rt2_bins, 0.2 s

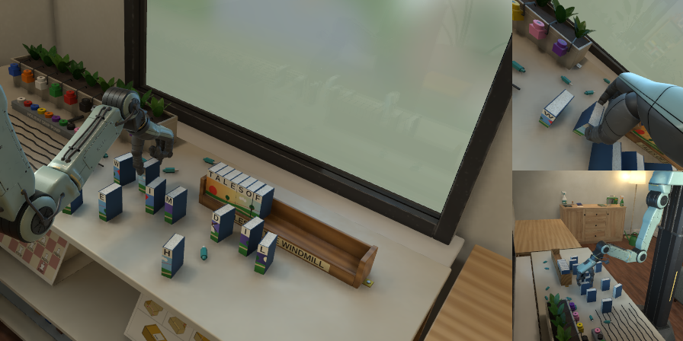R 617 117 848, 1 0 -100, 100 4 1, 33, tips 20 19 148, 19 90 150, 8 53 87, -14 49 77. Base. Camera -246 -746 1591, 73 44 -52, 57 -81 12

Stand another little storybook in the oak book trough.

0 128 128 153 128 128 128 216 128 129 128 128 126 127 128 128 126 128 128 127 128 128 128
